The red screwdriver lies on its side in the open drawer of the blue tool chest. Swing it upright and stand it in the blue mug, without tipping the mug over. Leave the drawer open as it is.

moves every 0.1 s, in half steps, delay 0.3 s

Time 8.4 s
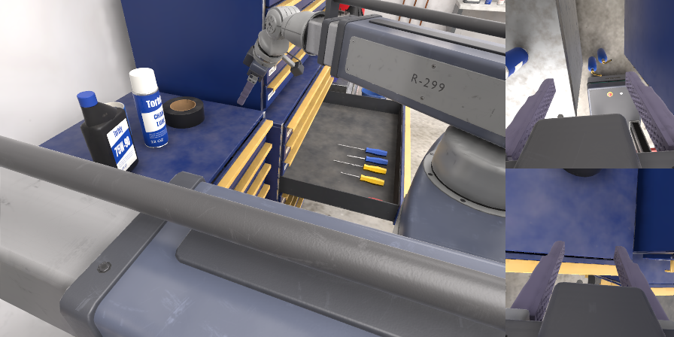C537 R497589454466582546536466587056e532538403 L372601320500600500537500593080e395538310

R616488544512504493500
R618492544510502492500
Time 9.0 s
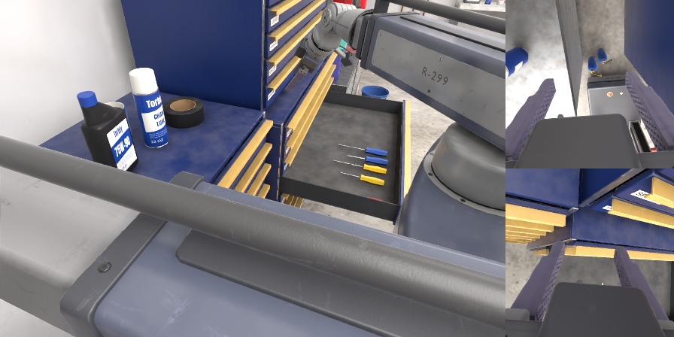C537 R532587468471577556535454581056e556538409 L372601320500600500537500593080e395538310

R623502524500500494500
R625502519500500494500
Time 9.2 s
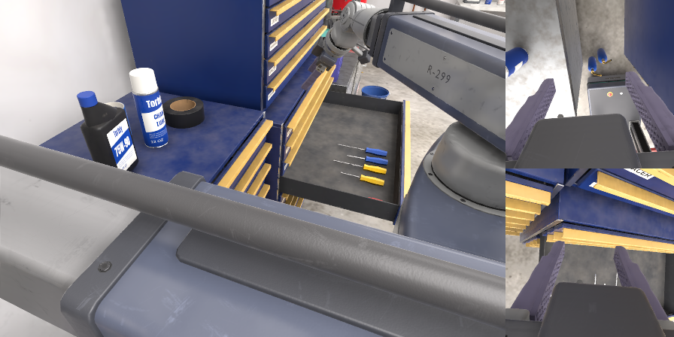C537 R543587472473577557535452581056e564538411 L372601320500600500537500593080e395538310

R623502513498498496500
R621502510498498496500
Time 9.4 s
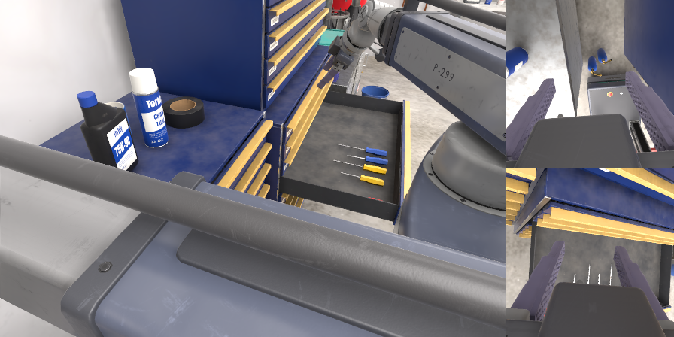C537 R556587474474578557534452581056e573538413 L372601320500600500537500593080e395538310

R622500505499496498500
R622498501500496500500
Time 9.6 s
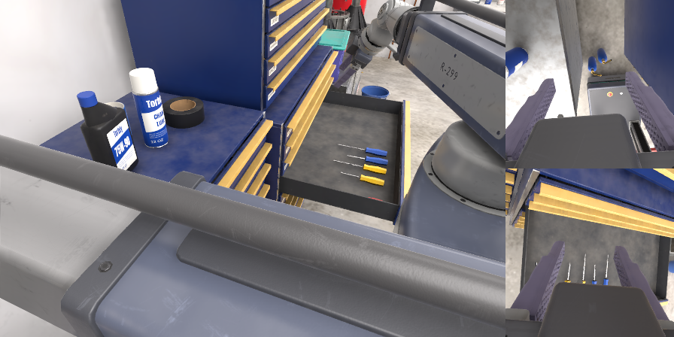C537 R571587476475579557532452581056e582538415 L372601320500600500537500593080e395538310

R622498496501494502500
R622496492501494502500
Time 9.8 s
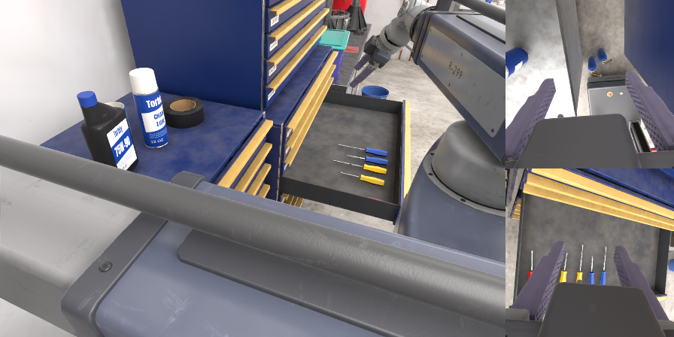C537 R580588477475579556531452582056e591538417 L372601320500600500537500593080e395538310

R615494489503494501500
R599492487503494501500
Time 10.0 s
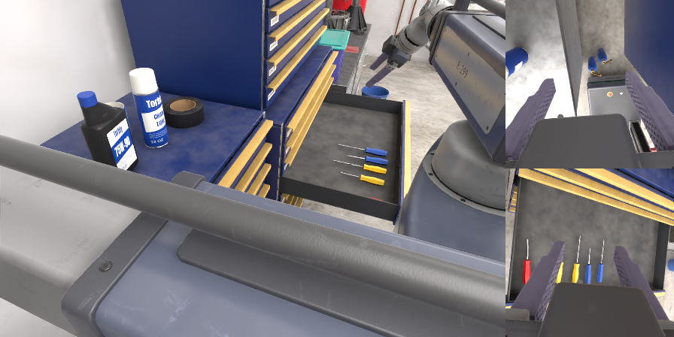C537 R592587477473579556530452582056e602538418 L372601320500600500537500593080e395538310

R575492488503496501500
R556494489503496501500
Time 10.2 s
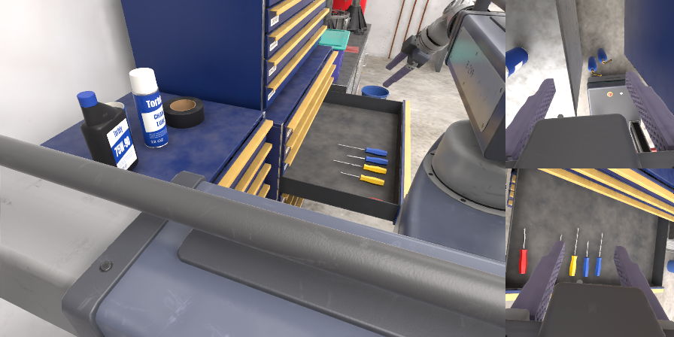C537 R604587476471578556528451583056e612538418 L372601320500600500537500593080e395538310

R536494492
hold
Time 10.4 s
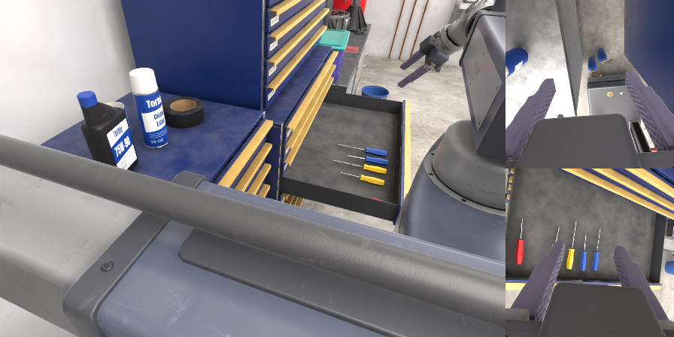C537 R612587475469577556527451583056e620538418 L372601320500600500537500593080e395538310

hold
hold
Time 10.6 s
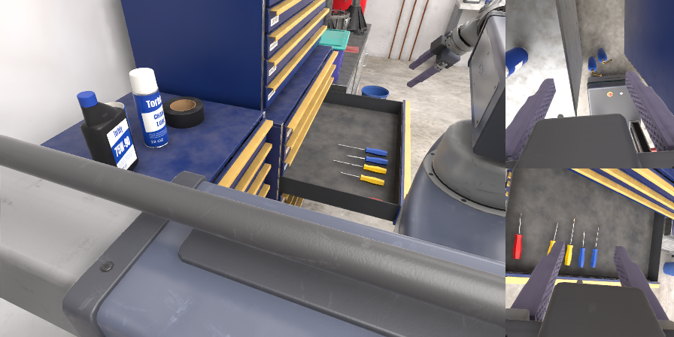C537 R617586475469577556526450583056e624538417 L372601320500600500537500593080e395538310

R499498498
R499502498 L499502498
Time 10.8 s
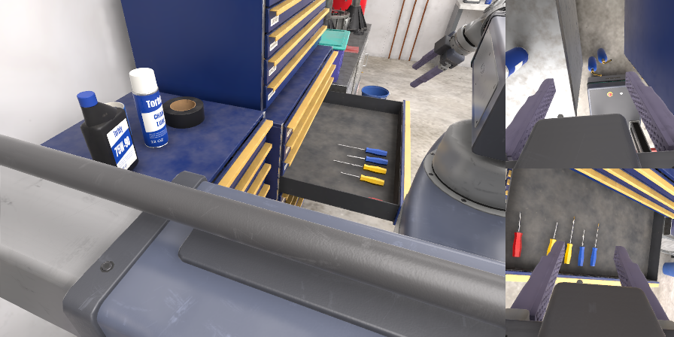C537 R617586475469576556526450583056e624538417 L372601320500600500537500593080e395538310

R499508498e499510498 L499508498e500510500
R499514498e499518498 L499518498e500518500
R499522498e499526498 L499526498e500526500
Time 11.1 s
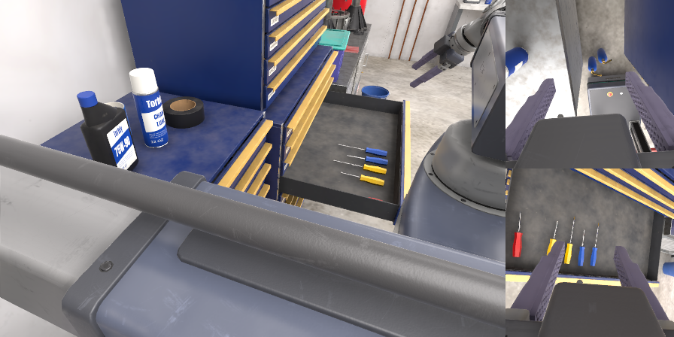C537 R617586474469577556526450583056e624538417 L372601320500600500537500593080e395538310

R499530498e500534500 L499532498e500534500
R499536498e500540500 L499538498e500540500
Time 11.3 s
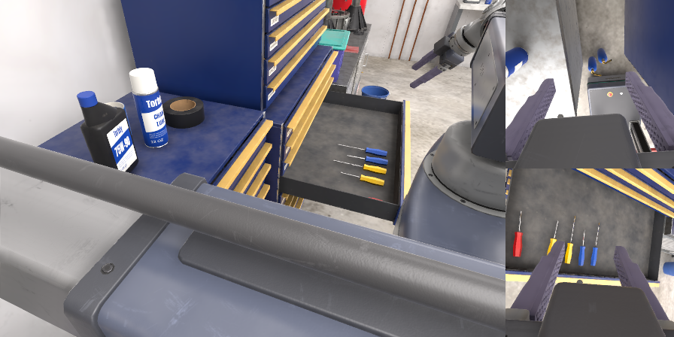C537 R617587474469577556526450583056e624540417 L372602320500600500537500593080e395540310

R499544498e499544503 L499546498e500544500
R500550500e499548503 L500552500e500548500
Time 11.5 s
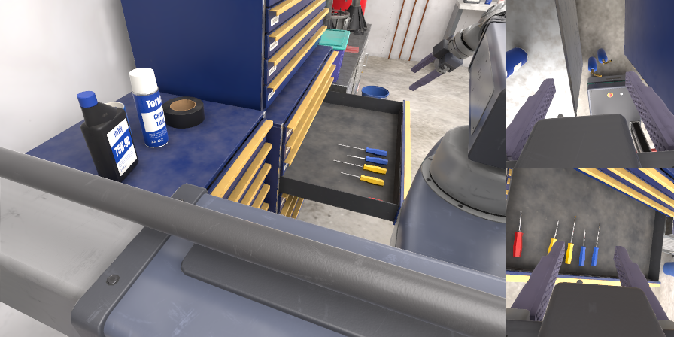C537 R617590474469577556526450583056e624543417 L372604320500600500537500593080e395543310

R500556500e498550505 L500558500e500550500
R497558499e496548506 L500562500e500548500
